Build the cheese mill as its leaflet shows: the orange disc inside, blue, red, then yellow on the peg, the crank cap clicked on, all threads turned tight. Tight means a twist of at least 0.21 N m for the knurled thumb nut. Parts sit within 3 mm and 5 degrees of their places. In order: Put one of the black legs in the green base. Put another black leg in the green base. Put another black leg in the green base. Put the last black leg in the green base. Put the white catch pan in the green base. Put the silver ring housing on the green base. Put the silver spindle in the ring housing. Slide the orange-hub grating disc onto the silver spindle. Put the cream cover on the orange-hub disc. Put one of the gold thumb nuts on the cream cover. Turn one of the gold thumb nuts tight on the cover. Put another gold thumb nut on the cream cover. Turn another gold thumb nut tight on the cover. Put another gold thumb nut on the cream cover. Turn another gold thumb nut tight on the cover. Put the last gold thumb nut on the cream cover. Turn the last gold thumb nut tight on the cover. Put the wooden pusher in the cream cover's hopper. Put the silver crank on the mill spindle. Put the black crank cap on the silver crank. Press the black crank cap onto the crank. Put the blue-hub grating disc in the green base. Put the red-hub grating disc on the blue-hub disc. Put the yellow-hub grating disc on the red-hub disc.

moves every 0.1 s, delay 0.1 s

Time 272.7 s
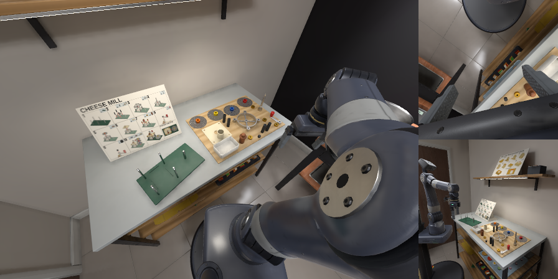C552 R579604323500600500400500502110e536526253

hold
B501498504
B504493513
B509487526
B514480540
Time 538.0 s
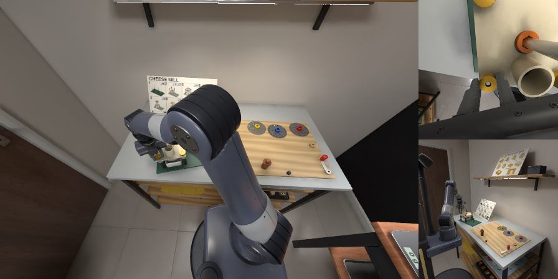C552 R440644333501600500596499526027e499542291

R501499499501556500490
R501499499501555500500
R501499499500555501500
R501499499500554501500
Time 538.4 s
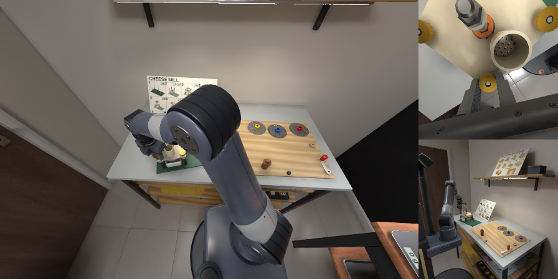C552 R440644333501600500584500446027e499542290

R501499499500555500500
R501499499500554500500
R501499499500554500500
R501499499500555500500
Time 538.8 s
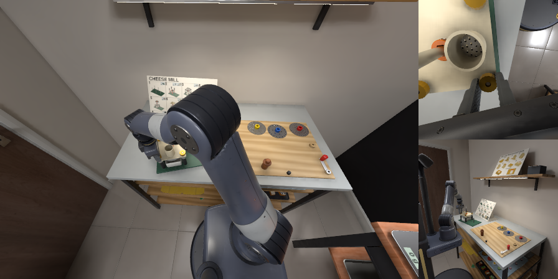C552 R440644334500600500527500404027e499542291

R501499499501555500500
R501499499501555500500
R501499499500556500500
R501499499500555500500
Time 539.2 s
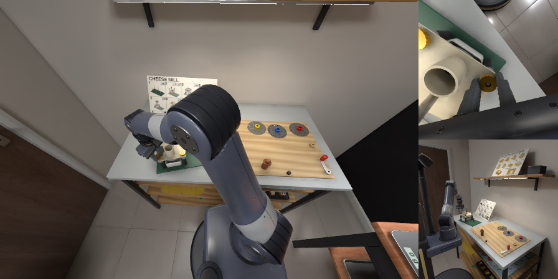C552 R440645334500600500446500416027e499542290

R501499499500555500500
R501499499500554500500
R501499499500555500500
R501499499501554500500
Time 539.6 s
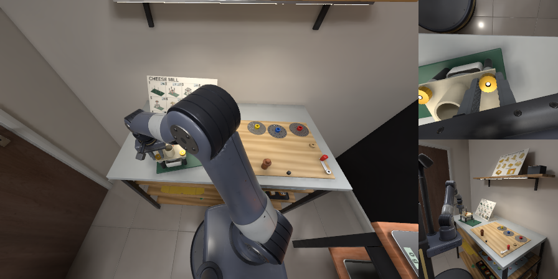C552 R440645334500600500401500483027e499542291

R501499499501554500500
R501499499500555501500
R501499499500555501500
R501499499500555500500
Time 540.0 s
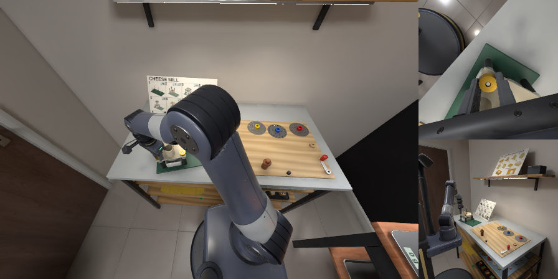C552 R440645334501600500421500561027e499542291

R501499499500554500500
R501499499501555500500
R501499499501555500500
R500499499500551500500
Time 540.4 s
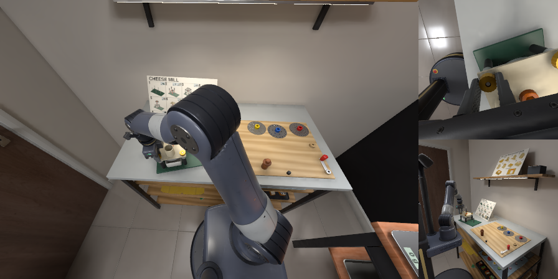C552 R441645334501600500503500600027e499542291

R501499499500531500500
R501499499501511500500
hold
hold
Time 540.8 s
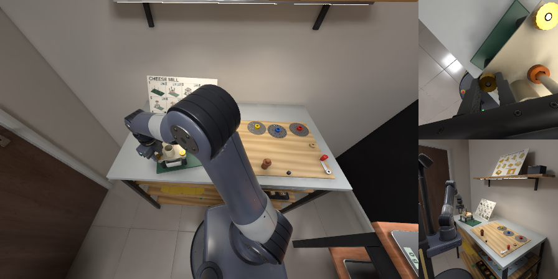C552 R440645334501600500540500591027e499542291

R501499499500476500510
R501499499500453500507
R501499500500446500500
R501500500500446500500
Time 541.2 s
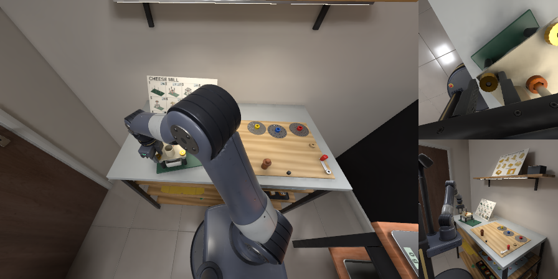C552 R440645333500600500506500600034e499542291

R501500500500445500500
R501499499500446500500
R501499500500445500500
R501499500500445500500
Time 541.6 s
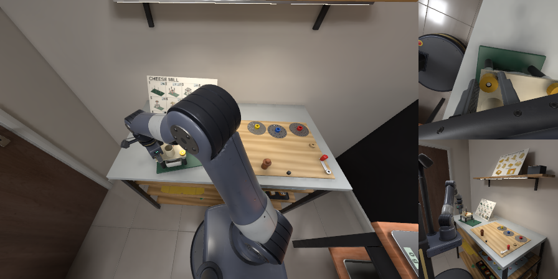C552 R440645333500600500431500573034e499542290

R501499500500444500500
R501499499500445500500
R501500499500445500500
R500500500500446500500
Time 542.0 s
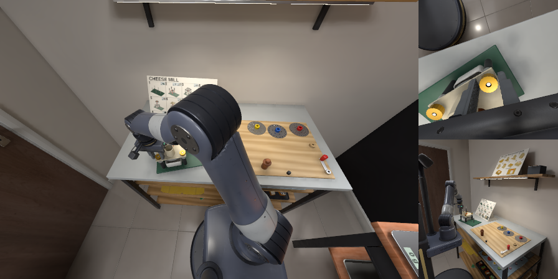C552 R441645333500600500400500496034e499542290

R501499500500446499500
R501499500500446499500
R501499499500445500500
R501499499500446500500
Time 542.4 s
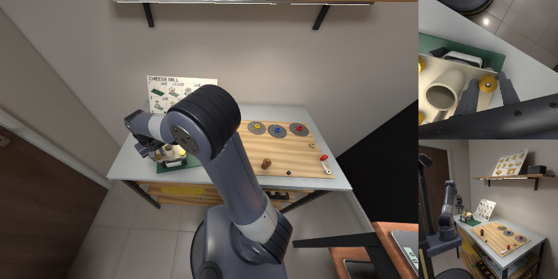C552 R440645334500600500443501418034e499542290

R501499500500445500500
R501500500500444500500
R501500500500446500500
R501499499500446500500
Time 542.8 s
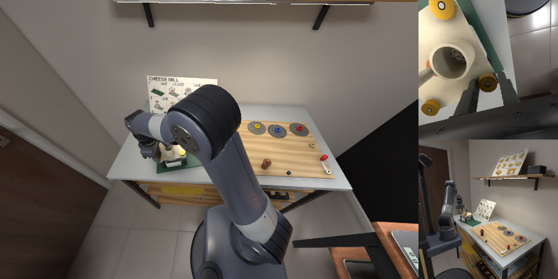C552 R440645334500600500513500401034e499542291

R501499499500446500500
R501499500500446499500
R501499500500446499500
R501500499500446500500
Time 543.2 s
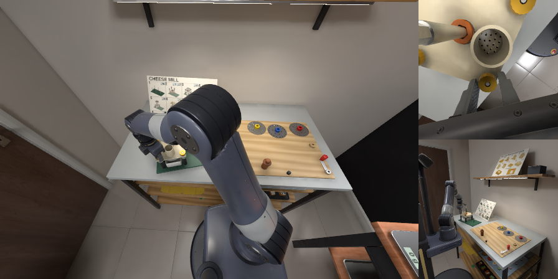C552 R440645334500600500582500443034e499542291

R501499499500445500500
R501499500500446500500
R501499500500444500500
R501500500500453500487
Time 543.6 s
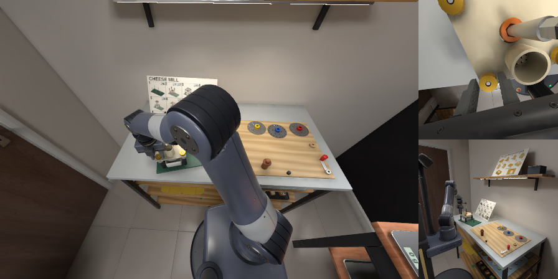C552 R440645334500600500595499532034e499542291

R501499499500491500500
R501499499500534500500
R501499499500551501500
R501499500500555501500
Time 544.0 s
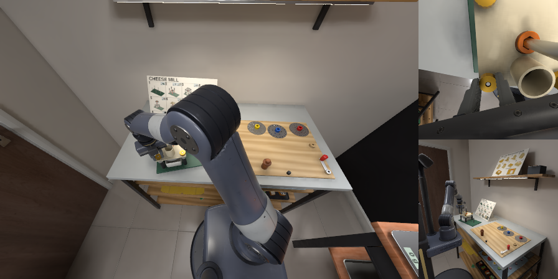C552 R440645333501600500593499536026e499542290

R501499500500555500492
R501499500500555500500
R501499500500555500500
R501499499500556500500
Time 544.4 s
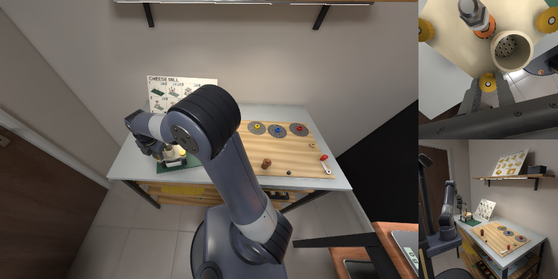C552 R440645334500600500584500446025e499542291

R501499499500555500500
R501499499500555500500
R501499499500554500500
R502499499500555500500
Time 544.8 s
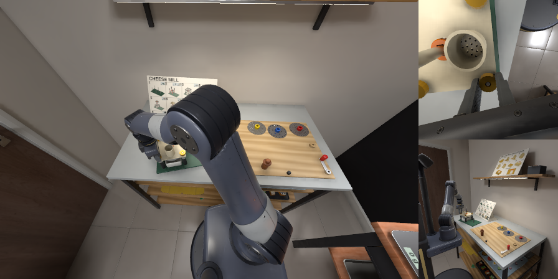C552 R440645334500600500528500404025e499542291

R502499499500554500500
R502499499500555500500
R502499499501554500500
R501499499501554500500
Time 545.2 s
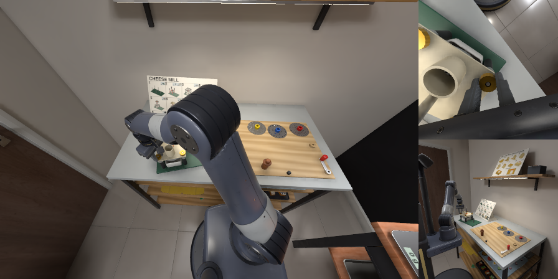C552 R440645334500600500439500421025e499542291

R501499499500555500500
R501499498500554500500
R501499498500555500500
R501499498500554500500
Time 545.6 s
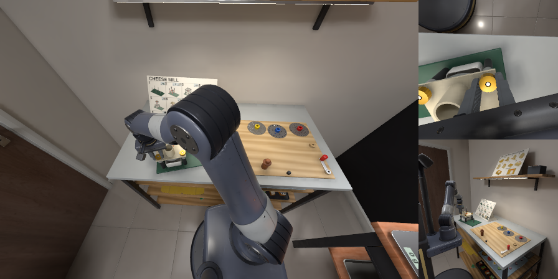C552 R440645334500600500401500483025e499542291

R501499498500554500500
R501499498500554501500
R501499498500554501500
R501499499500555500500
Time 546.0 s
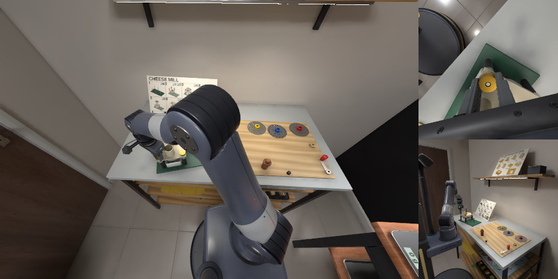C552 R440645334500600500420500560025e499542291

R500499499500554500500
R500499499500555500500
R500499499501554500500
R500499499501550500500
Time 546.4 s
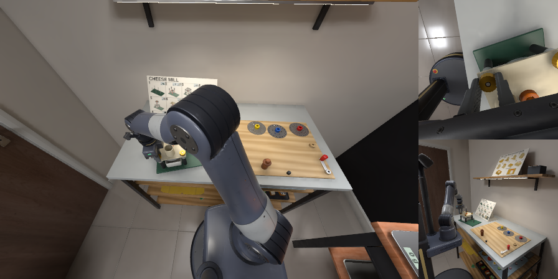C552 R440645334501600500492500600025e499542291

R500499499501532501500
R500499499500511501500
hold
R500499499500500500500
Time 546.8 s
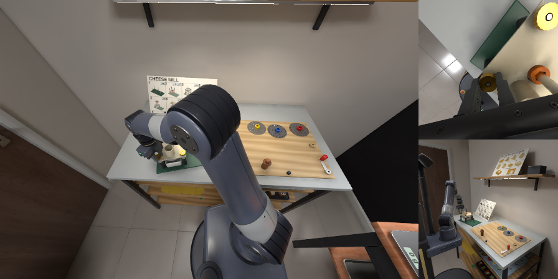C552 R440645334500600500540500592025e499542291

hold
hold
R500499499500476500510
R500499499500453500508
R500499499500445500500
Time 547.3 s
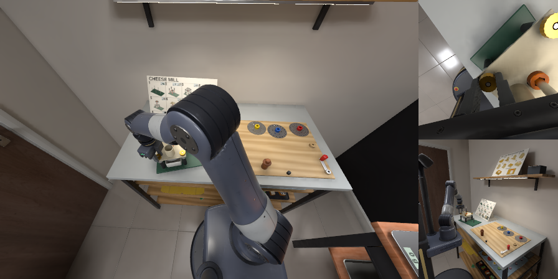C552 R440645333500600500507500600033e499542291

R501499500500445500500
R502499500500445500500
R502500500500446500500
R501500500500446500500
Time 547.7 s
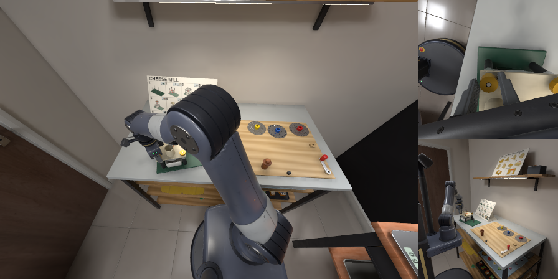C552 R440645334500600500431500572033e499542291

R501499500500445500500
R501499499500446500500
R501499499500446500500
R500499500500447500500
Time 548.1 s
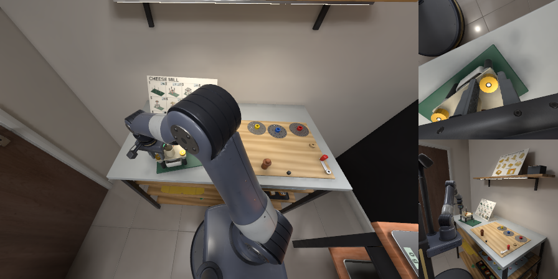C552 R440645333500600500400500507033e499542291

R501499500500446500500
R501500500500446499500
R501500499500446499500
R501499499500445500500
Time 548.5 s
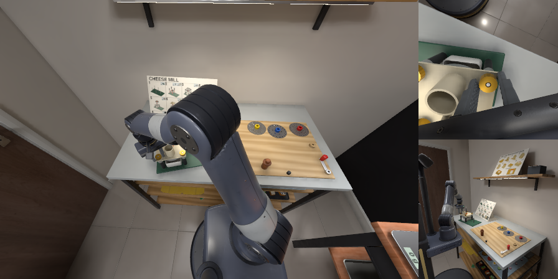C552 R440645334500600500426501432033e499542291

R501499500500445500500
R501499500500446500500
R501500499500446500500
R501499499500445500500
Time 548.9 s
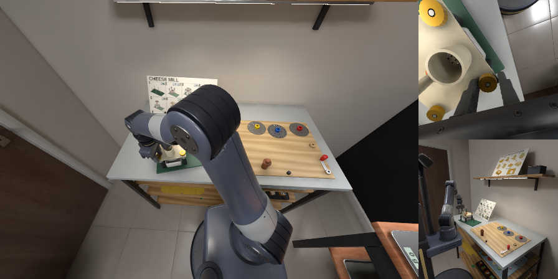C552 R440645333500600500512500401033e499542291

R501499500500446500500
R501499500500445500500
R501500500500446500500
R501499499500446500500
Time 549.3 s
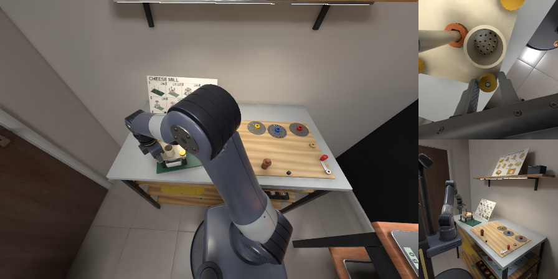C552 R440645334500600500574500433033e499542291

R501499499500453500467
R501499500500492500500
R501500500500533500500
R501500500500551500500
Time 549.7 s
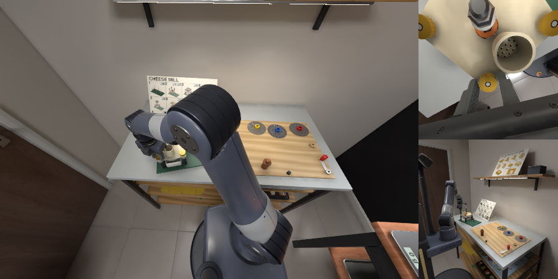C552 R440645334500600500593500463033e499542291

R501499499500555500500
R501499499500555500500
R501499499500554500500
R501499499500554500500
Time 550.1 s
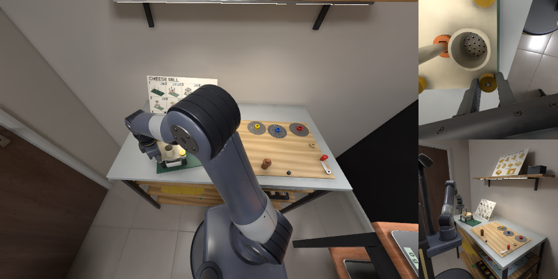C552 R440645334500600500525500403027e499542291

R501499499500554500500
R501499499500554500500
R501499499500555500500
R501499499500556500500
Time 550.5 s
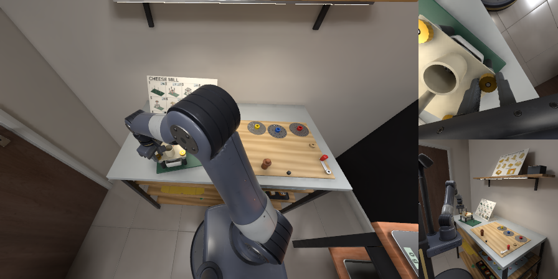C552 R440645334500600500455500411027e499542291

R501499499500554500500
R501499499500544500500
R501499499500535500500
R501499499500530500500
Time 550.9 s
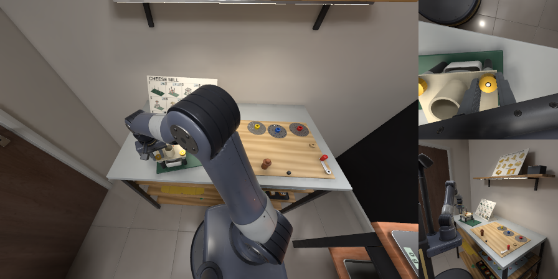C552 R440645334500600500405500469027e499542291

R501499499500529500500
R501499499500529500500
R501499499500530500500
R501499499500530500500
